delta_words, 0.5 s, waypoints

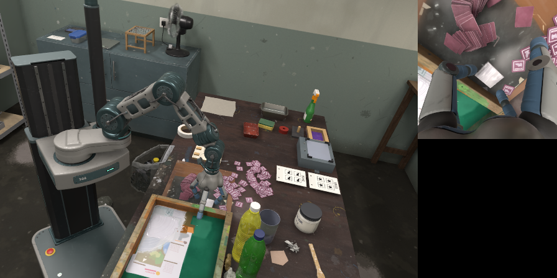R 105 965 946, 0 100 0, 96 0 -27, 66, tips 0 -42 157, 112 0 148, 0 42 157, -117 0 144. Camera 1006, 7 57 82, 99 -12 0

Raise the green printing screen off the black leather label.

R left 83 up 39 near 25 tipnear 3 ccw 1 tipleft 1 close 2t500501500i511500491m500499500r493500494
